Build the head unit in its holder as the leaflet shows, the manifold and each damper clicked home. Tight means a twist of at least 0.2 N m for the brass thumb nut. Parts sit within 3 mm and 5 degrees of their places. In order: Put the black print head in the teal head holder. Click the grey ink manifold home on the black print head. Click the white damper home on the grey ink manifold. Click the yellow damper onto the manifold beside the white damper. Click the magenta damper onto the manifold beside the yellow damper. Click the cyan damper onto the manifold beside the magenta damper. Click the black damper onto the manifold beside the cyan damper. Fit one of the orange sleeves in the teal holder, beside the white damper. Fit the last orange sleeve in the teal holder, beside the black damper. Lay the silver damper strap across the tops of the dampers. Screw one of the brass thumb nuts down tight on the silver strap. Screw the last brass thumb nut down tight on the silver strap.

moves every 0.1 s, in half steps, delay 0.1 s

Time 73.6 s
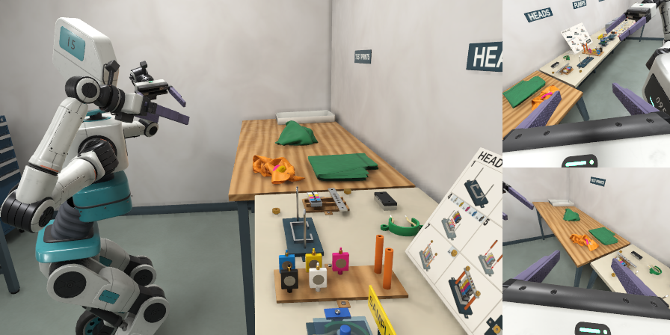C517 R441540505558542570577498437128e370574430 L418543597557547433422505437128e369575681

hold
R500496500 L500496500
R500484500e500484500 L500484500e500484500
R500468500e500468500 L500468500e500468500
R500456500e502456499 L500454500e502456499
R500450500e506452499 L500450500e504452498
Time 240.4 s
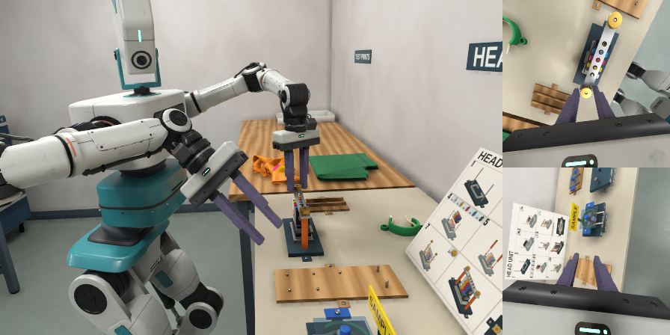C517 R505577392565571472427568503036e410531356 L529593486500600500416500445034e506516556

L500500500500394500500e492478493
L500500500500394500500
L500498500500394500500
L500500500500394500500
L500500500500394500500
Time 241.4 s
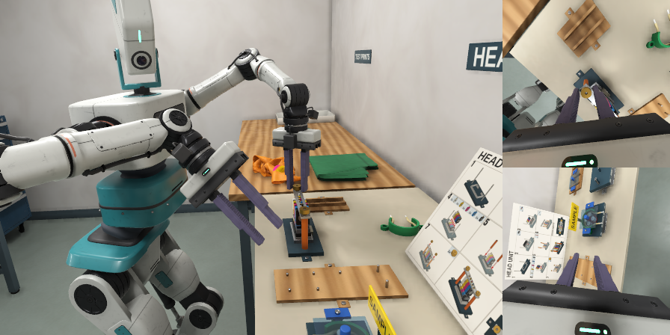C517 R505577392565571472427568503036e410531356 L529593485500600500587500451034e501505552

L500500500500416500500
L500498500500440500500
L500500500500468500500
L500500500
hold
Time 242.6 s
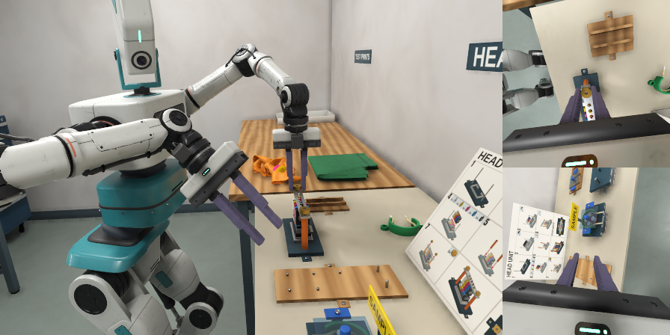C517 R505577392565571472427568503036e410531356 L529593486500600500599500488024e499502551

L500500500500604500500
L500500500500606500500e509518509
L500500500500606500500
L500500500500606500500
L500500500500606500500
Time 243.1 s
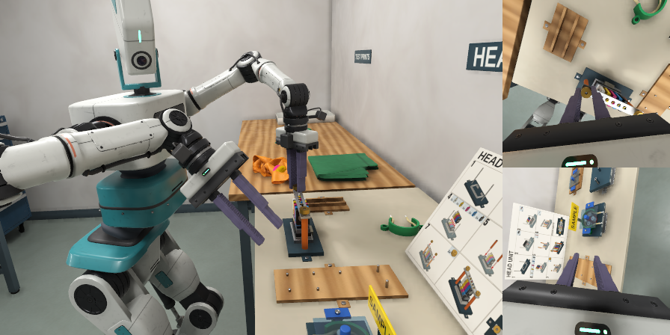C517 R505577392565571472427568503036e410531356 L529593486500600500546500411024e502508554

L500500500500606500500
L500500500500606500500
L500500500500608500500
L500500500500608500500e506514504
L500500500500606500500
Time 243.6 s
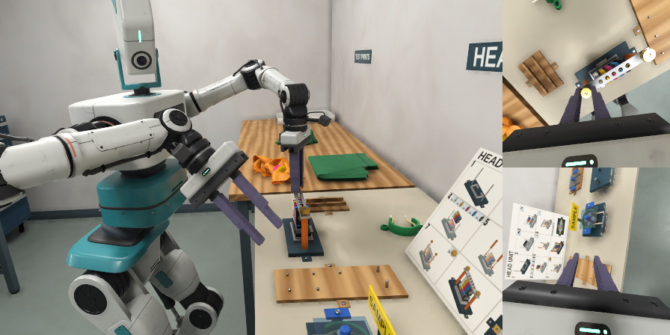C517 R505577392565571472427568503036e410531356 L529593485500600500448500415024e505514556

L500500500500606500500
L500500500500606500500
L500500500500606500500
L500500500500606500500
L500500500500606500500e501506502
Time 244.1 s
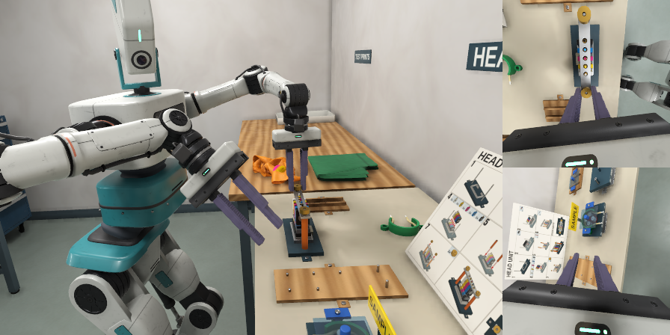C517 R505577392565571472427568503036e410531356 L529593485500600500400500500024e507519557

L500500500500606500500
L500500500502608499500
L500500500500608500500
L500500500500606500500
L500500500500606500500
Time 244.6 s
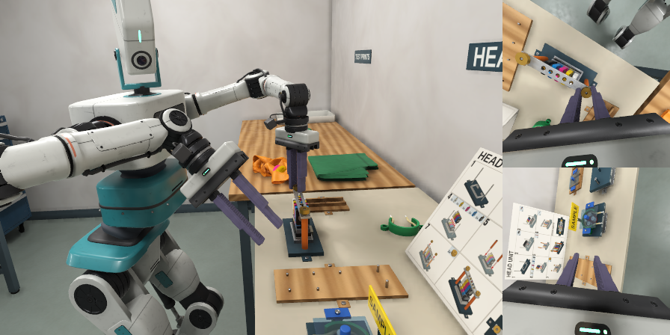C517 R505577392565571472427568503036e410531356 L529593485500600500449500586023e508522557

L500500500500606500500
L500500500500606500500e501506502
L500500500500606500500
L500500500500604500511
L500500500500584500500
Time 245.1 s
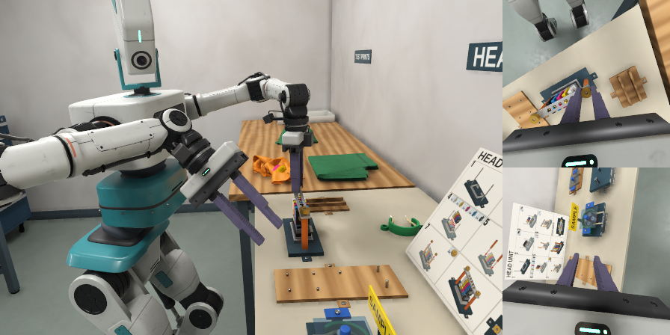C517 R505577392565571472427568503036e410531356 L529593485500600500546500589023e508526558

L500500500500560500500
L500500500500532500500
L500502500500506500500
L500502500500478500500
L500500500500452500500
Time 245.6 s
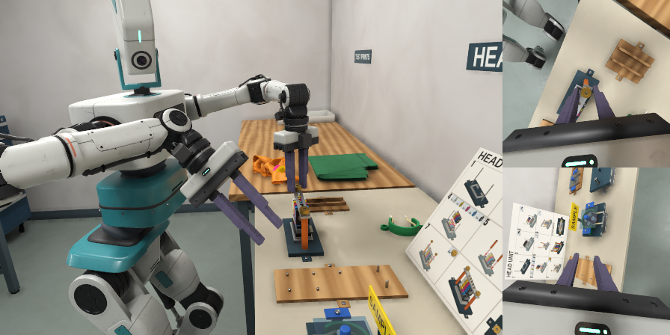C517 R505577392565571472427568503036e410531356 L529593485500600500580500560034e509527558

L500500500500426500500e497486499
L500500500500404500500
L500498500500396500500
L500500500500394500500
L500500500500392500500
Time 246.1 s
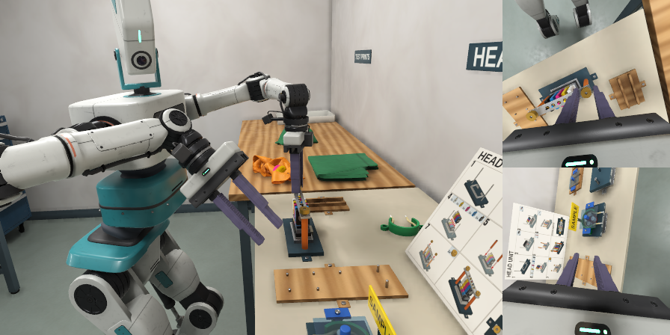C517 R505577392565571472427568503036e410531356 L529593486500600500521500598034e508525557

L500500500498394501500
L500500500498394501500e496486502
L500500500500394500500
L500500500500394500500
L500500500500394500500
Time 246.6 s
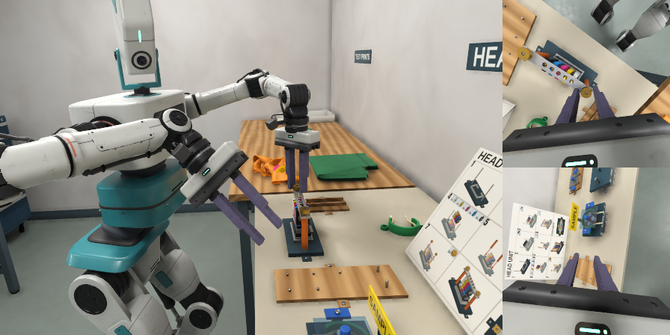C517 R505577392565571472427568503036e410531356 L529593486500600500427500569034e507522557

L500500500500394500500e495482498
L499500498500394500500
L500498500500394500500
L500500500500394500500
L500500500500394500500
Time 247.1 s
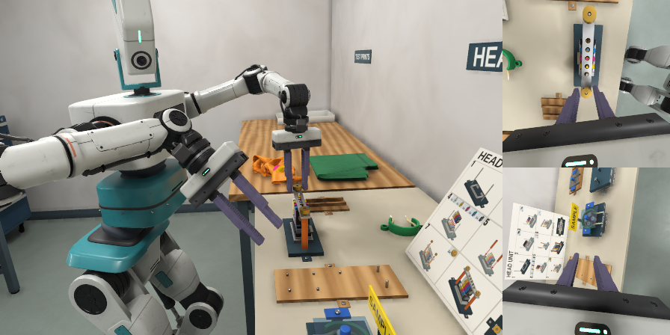C517 R505577392565571472427568503036e410531356 L529593485500600500404500474034e506518557

L500500500500394500500e493478495
L500500500500392500500
L500498500500392500500
L500500500500394500500
L500500500500394500500
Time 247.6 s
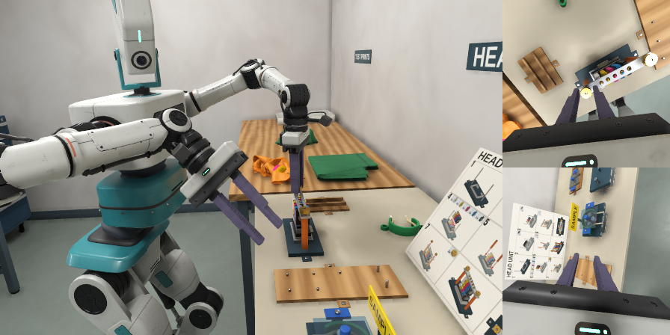C517 R505577392565571472427568503036e410531356 L529593485500600500473500404034e505513555

L500500500500394500500
L500500500500394500500e488474490
L500500500500394500500
L500498500500394500500
L500500500500394500500
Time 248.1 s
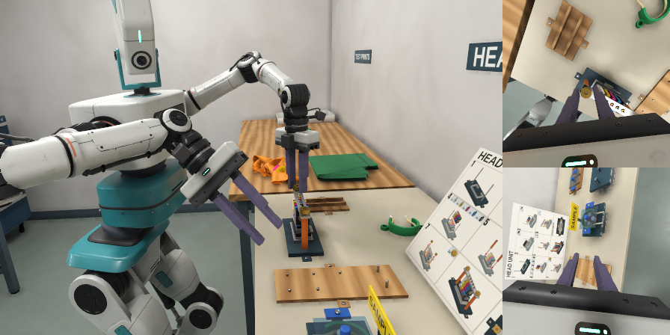C517 R505577392565571472427568503036e410531356 L529593485500600500568500427034e502507553

L500500500500398500466
L498500501500418500500
L498500501500440500500
L500500500500468500500
hold
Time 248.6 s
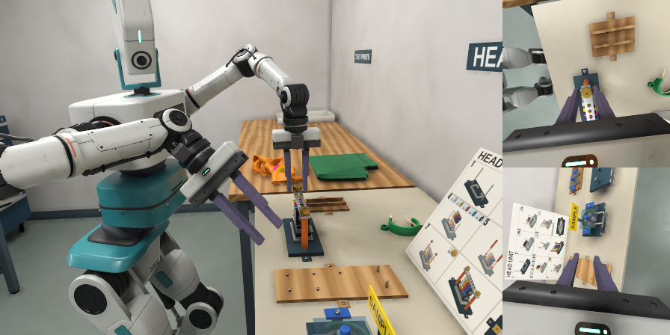C517 R505577392565571472427568503036e410531356 L529593486500600500600500502030e499502551

hold
hold
hold
L499500498500522500500
L499500498500548500500
L500500500500576500500
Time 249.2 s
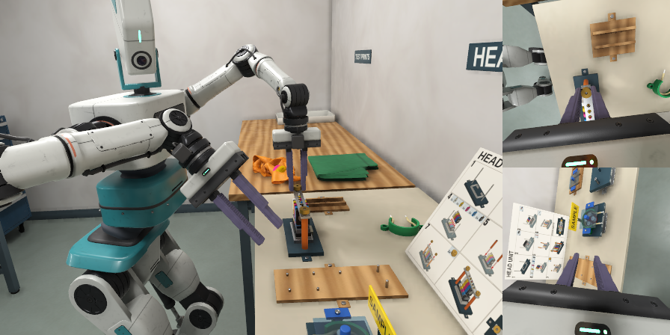C517 R505577392565571472427568503036e410531356 L529593486500600500600500494023e499502551

L500500500500596500500
L500500500500604500500
L500500500500606500500e510518506
L500500500500606500500
L500500500500606500500
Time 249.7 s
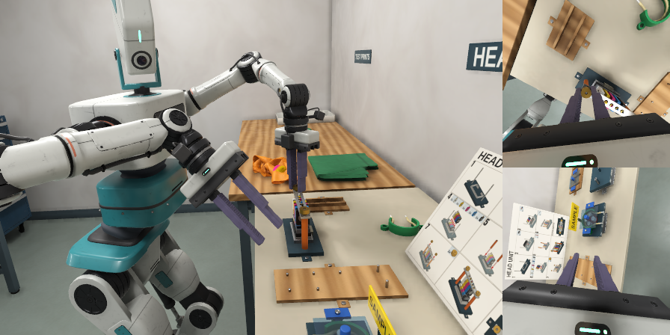C517 R505577392565571472427568503036e410531356 L529593486500600500555500416023e502507553

L500500500500606500500
L500500500500608500500
L500500500500608500500
L500500500500606500500
L500500500500606500500e504512503
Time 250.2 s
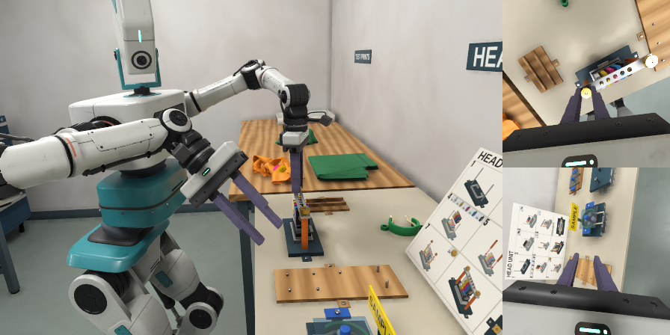C517 R505577392565571472427568503036e410531356 L529593485500600500456500410023e505514556

L500500500500606500500
L500500500500606500500
L500500500500606500500
L500500500500606500500
L500500500500606500500
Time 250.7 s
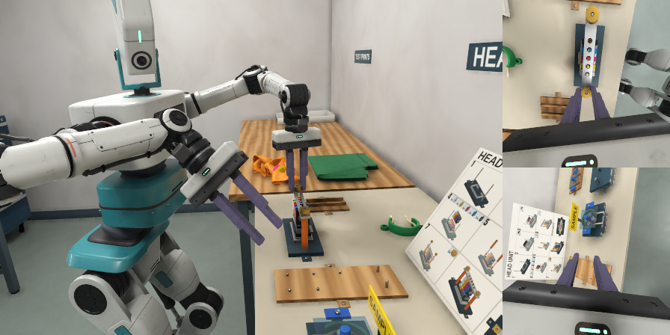C517 R505577392565571472427568503036e410531356 L529593485500600500400500490023e506518557

L500500500500606500500e503508501
L500500500500608500500
L500500500500608500500
L500500500500606500500
L500500500500606500500
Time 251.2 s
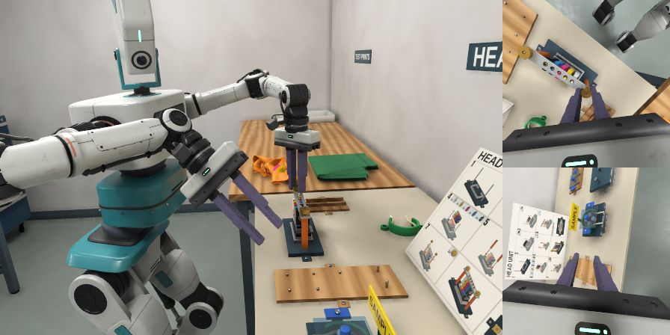C517 R505577392565571472427568503036e410531356 L529593485500600500440500580023e508522557

L500500500500606500500
L500500500500606500500e501506502
L500500500500606500500
L500500500500608500500
L500500500500604500511
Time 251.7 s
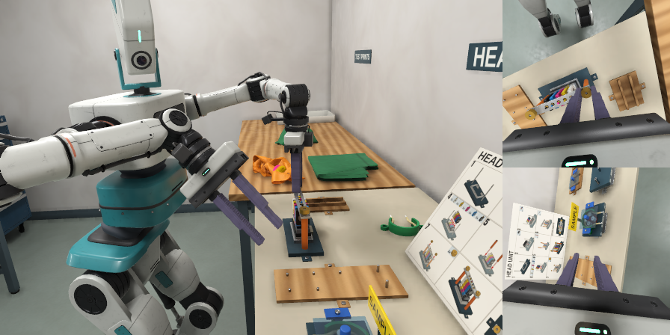C517 R505577392565571472427568503036e410531356 L529593485500600500537500593023e508525557

L500500500500584500500
L500500500500560500500
L500500500500532500500
L500500500500506500500
L500502500500478500500
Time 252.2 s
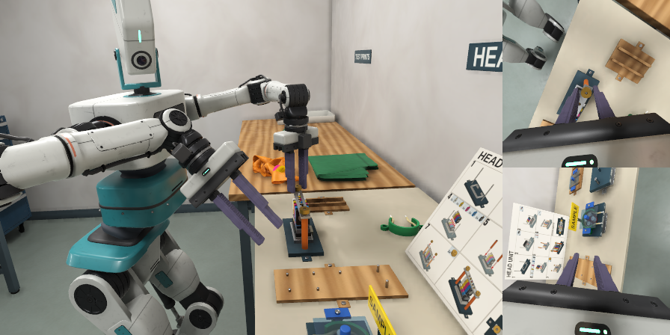C517 R505577392565571472427568503036e410531356 L529593486500600500582500557034e509528558

L500502500500452500500
L500500500500424500500e497486499
L500500500500404500500
L500498500500396500500
L500500500500394500500
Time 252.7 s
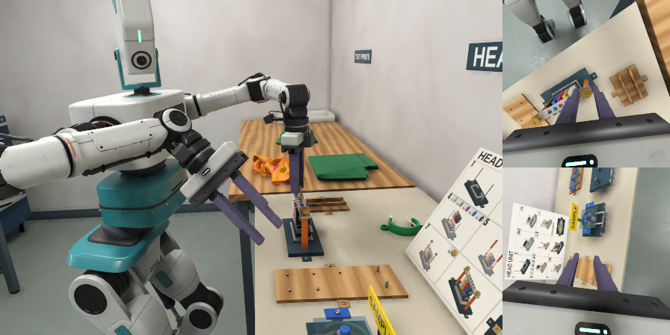C517 R505577392565571472427568503036e410531356 L529593486500600501531499595034e508526557

L500500500498394501500
L500500500498394501500e496486502
L500500500500394500500
L499498498500394500500
L500500500500394500500
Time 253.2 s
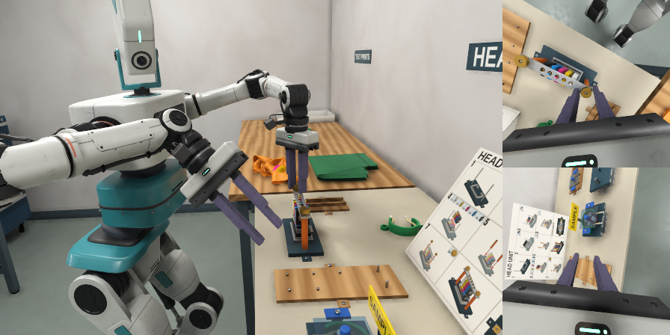C517 R505577392565571472427568503036e410531356 L529593485500600500435500576034e508523557

L500500500500394500500
L500500500500394500500e496484497
L500500500500394500500
L500500500500394500500
L500500500500394500500
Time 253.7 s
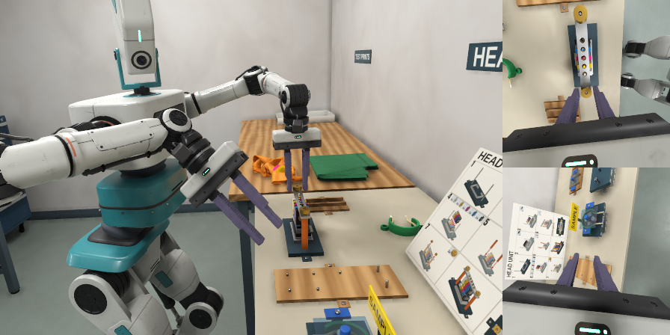C517 R505577392565571472427568503036e410531356 L529593486500600500401500484034e507519557

L500500500500394500500e494480496
L500500500500394500500
L499500498500394500500
L500500500500394500500
L500500500500394500500
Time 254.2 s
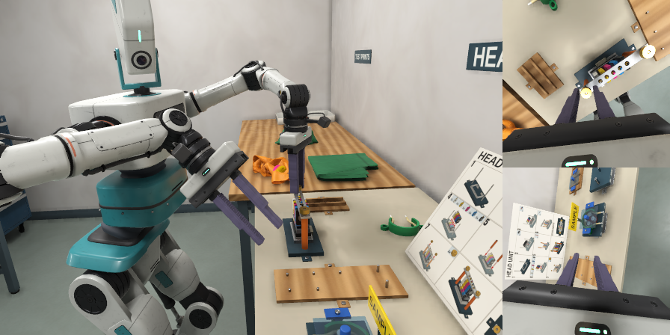C517 R505577392565571472427568503036e410531356 L529593485500600500462500408034e505515556

L501500502500394500500e490476494
L500498500500394500500
L500498500500394500500
L500500500500394500500
L500500500500394500500
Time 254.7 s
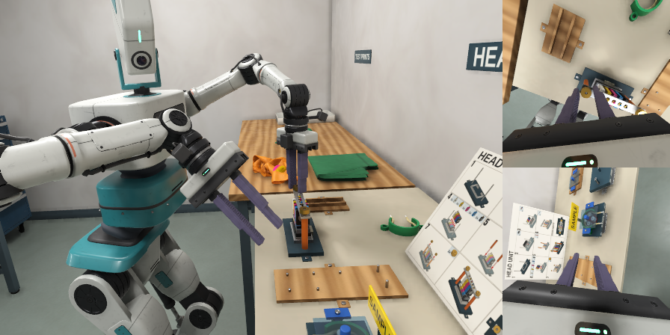C517 R505577392565571472427568503036e410531356 L529593486500600500559500419034e503509554

L499500498500394500500
L500500500500398500466
L500500500500416500500e488478486
L500500500500440500500
L500500500500468500500
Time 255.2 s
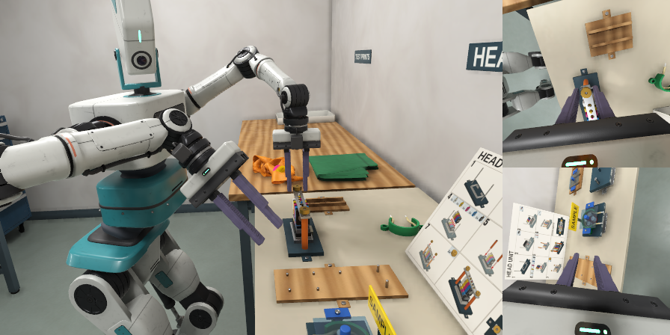C517 R505577392565571472427568503036e410531356 L529593485500600500600500497030e500503551

hold
hold
hold
hold
L500500500500524500500
L500500500500550500500
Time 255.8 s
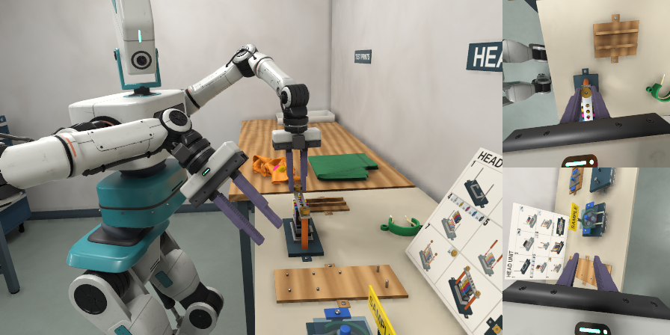C517 R505577392565571472427568503036e410531356 L529593485500600500600500503024e500502550

L500500500500576500500
L500500500500596500500
L500500500500604500500
L500500500500608500500
L500500500500608500500
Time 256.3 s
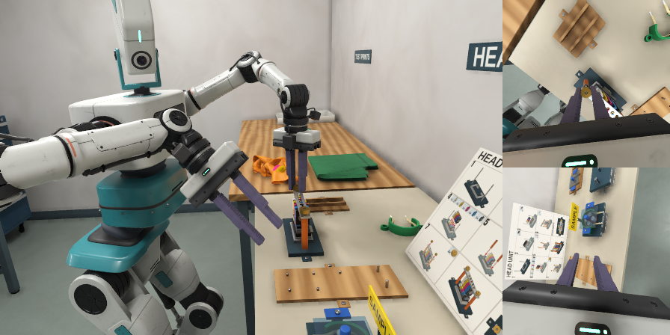C517 R505577392565571472427568503036e410531356 L529593485500600500569500428023e502507553

L500500500500606500500
L500500500500606500500e506516504
L500500500500608500500
L500500500500608500500
L500500500500608500500
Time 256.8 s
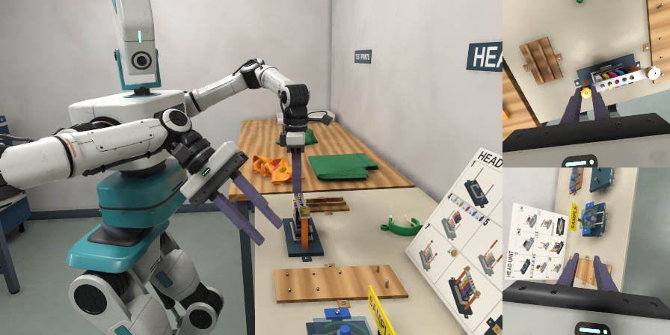C517 R505577392565571472427568503036e410531356 L529593486500600500473500404023e505513556

L500500500500608500500
L500500500500606500500
L500500500500606500500e504510503
L500500500500608500500
L500500500500608500500
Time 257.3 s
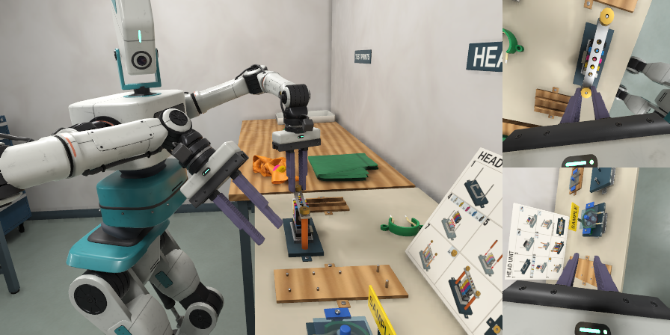C517 R505577392565571472427568503036e410531356 L529593486500600500404500474023e506518557

L500500500500608500500
L500500500500608500500
L500500500500606500500
L500500500500606500500e501506502
L500500500500608500500
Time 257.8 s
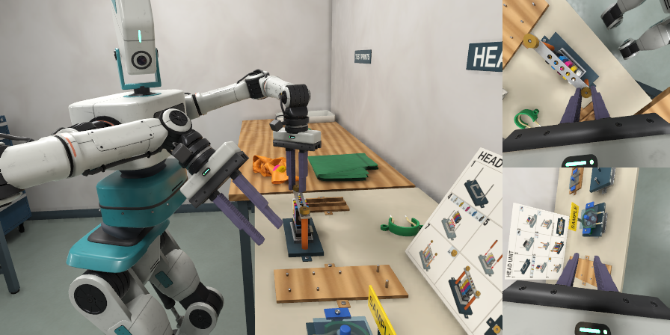C517 R505577392565571472427568503036e410531356 L529593486500600500428500569023e508523557

L500500500500610500500
L500500500500610500500
L498500501500612500500
L498500501500608500500
L500500500500588500500
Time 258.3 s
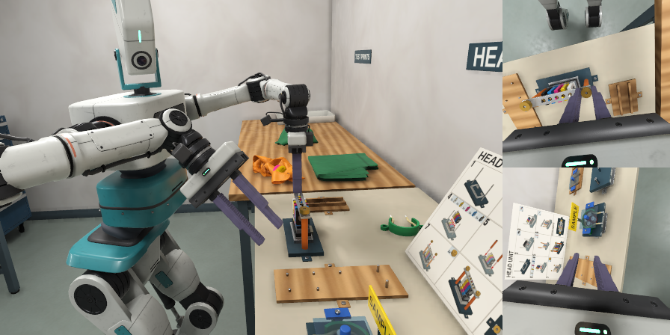C517 R505577392565571472427568503036e410531356 L529593485500600500521500598025e508526558

L500500500500564500500e500500500
L500500500500534500500
hold
L498500501500506500500
hold
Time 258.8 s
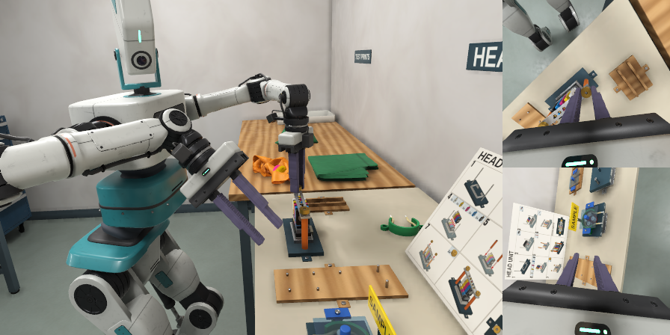C517 R505577392565571472427568503036e410531356 L529593485500600500556500583024e508526558

hold
L500500500500502500513
hold
hold
hold
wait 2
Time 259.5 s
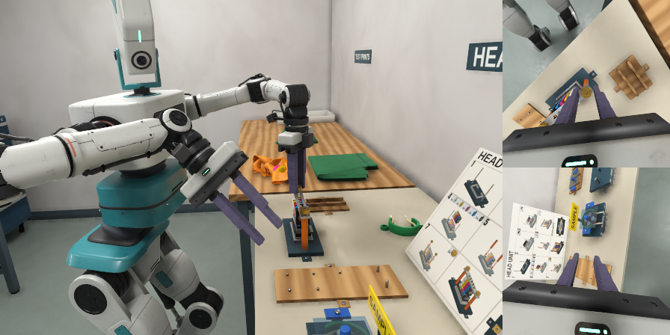C517 R505577392565571472427568503036e410531356 L529593485500600500557500582037e508527558

hold
L500496500
L500488500
L500478500
L499472503
L501470511501500497500
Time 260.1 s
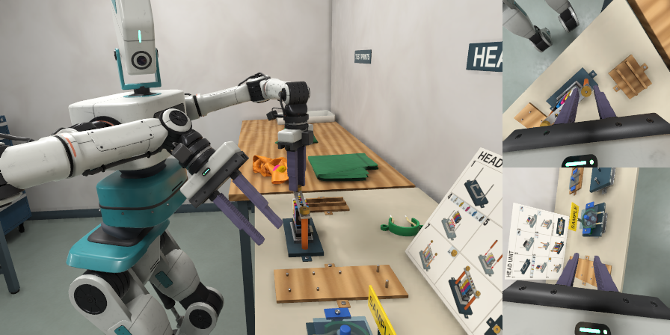C517 R505577392565571472427568503036e410531356 L529591485500600500557500582037e508525558

L503470523501500493500
L504472543500500487500
L505476564499500480500
L507478581499500476500
L509478589500500473500
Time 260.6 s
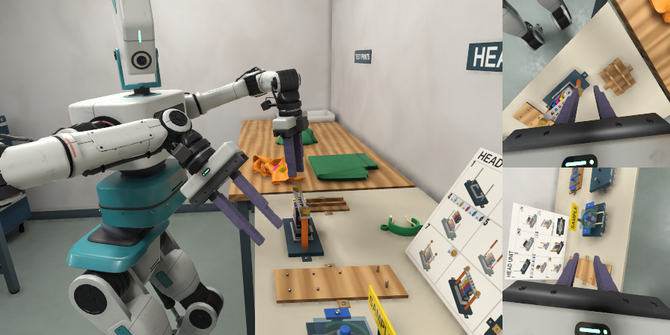C517 R505577392565571472427568503036e410531356 L530583495510599500557494582037e505521568

L509478594499500471500
L507480595499500471500e449498599
L507480590500500473500e446502589
L506482584499500476500e444512581
L506484571501500479500
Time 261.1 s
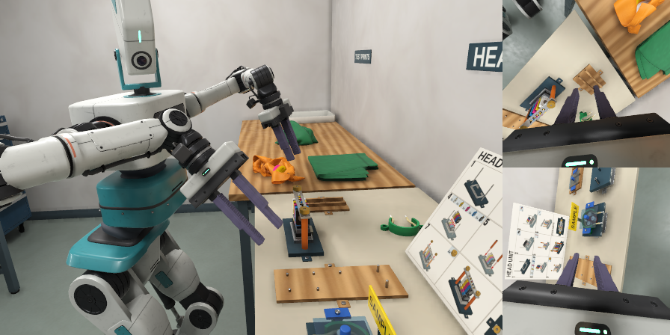C517 R505577392565571472427568503036e410531356 L532577521537593498553480582037e493520595

L505486555501500484500
L503492537502500490500
L502496521502500495500
L503498510
hold
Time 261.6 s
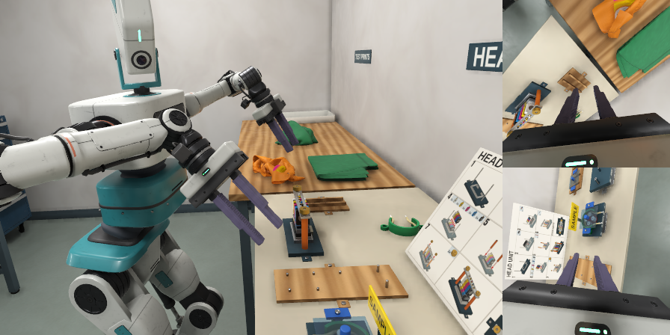C517 R505577392565571472427568503036e410531356 L533574534550587498550473582037e482524608

L500500500500500500500
hold
hold
hold
hold
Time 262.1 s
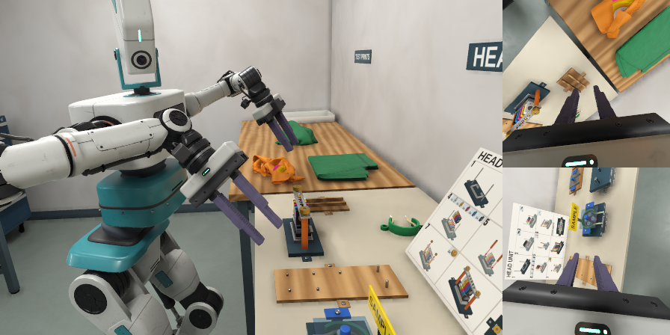C517 R505577392565571472427568503036e410531356 L533574535550587498550473582037e482524608

hold
hold
hold
hold
hold
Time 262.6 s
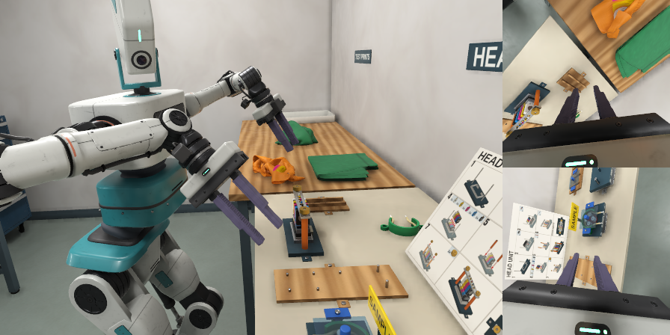C517 R505577392565571472427568503036e410531356 L533574535550587498550473582037e482524608

done
